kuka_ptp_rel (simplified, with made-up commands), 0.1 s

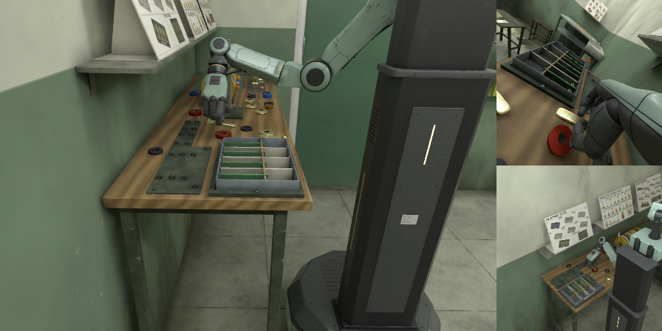R joints -75 33 74 42 -109 -85, 93 564 51, -6 0 -100, -99 10 6, 7, tips 22 37 130, 24 71 132, 8 54 77, -14 51 69. Torso joints 672. Base. Camera -985 474 407, 90 -1 -43, 0 -100 2

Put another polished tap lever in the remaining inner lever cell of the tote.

PTP_REL {A1 -2.04, A2 -2.04, A3 3.89, A4 0.98, A5 0.91, A6 3.48}
GRIP(0.0)
